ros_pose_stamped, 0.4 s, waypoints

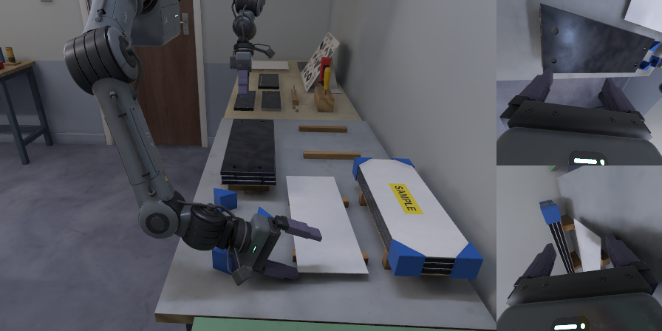R 468 -613 60, 92 12 -37, -37 -5 -93, 94. L 309 2 207, 1 -38 -92, 1 -92 38, 94. Base. Camera 389 -1183 554, -5 88 -46, 100 6 0
right_pose: {position: {x: 0.4679, y: -0.6130, z: 0.0598}, orientation: {x: -0.624, y: 0.545, z: -0.369, w: 0.422}}
right_gripper: {position: 0.0940}
left_pose: {position: {x: 0.3092, y: 0.0025, z: 0.2069}, orientation: {x: 0.981, y: 0.005, z: 0.003, w: 0.194}}
left_gripper: {position: 0.0940}
base: {forward: 0.0000, left: 0.0000, turn_left: 0.000}

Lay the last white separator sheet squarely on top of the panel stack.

right_pose: {position: {x: 0.4824, y: -0.6118, z: 0.0606}, orientation: {x: -0.627, y: 0.545, z: -0.365, w: 0.420}}
left_pose: {position: {x: 0.3092, y: 0.0025, z: 0.2071}, orientation: {x: 0.981, y: 0.005, z: 0.003, w: 0.194}}
base: {forward: 0.0004, left: 0.0001, turn_left: 0.000}
